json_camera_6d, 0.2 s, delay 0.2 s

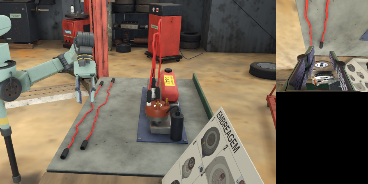R -209 24 1058, 5 98 -18, 100 -4 4, 38. Base. Camera 573, 1 -93 -38
{"arm": {"position": [-0.209, 0.024, 1.058], "rotation": [-0.028, 0.187, 0.982, 0.998, -0.045, 0.037], "gripper": 0.038}, "base": [0.000, 0.000, 0.000]}

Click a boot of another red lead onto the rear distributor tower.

{"arm": {"position": [-0.204, 0.094, 0.995], "rotation": [0.037, 0.038, 0.999, 0.999, 0.018, -0.037], "gripper": 0.038}, "base": [0.000, 0.000, 0.000]}
